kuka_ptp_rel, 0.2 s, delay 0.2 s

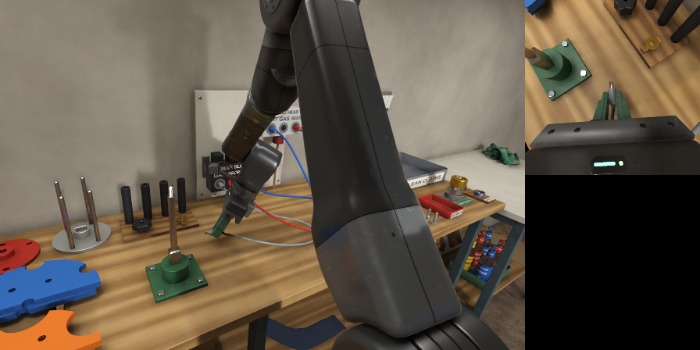R joints 3 46 85 38 45 -96, 588 20 931, 19 43 -88, 92 -40 0, 13. Torso joints 520. Camera -17 212 1360, 82 -42 -39, -43 -90 7

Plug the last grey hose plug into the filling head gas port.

PTP_REL {A1 2.02, A2 -3.48, A3 -1.41, A4 -2.56, A5 2.34, A6 6.96}
GRIP(0.4)
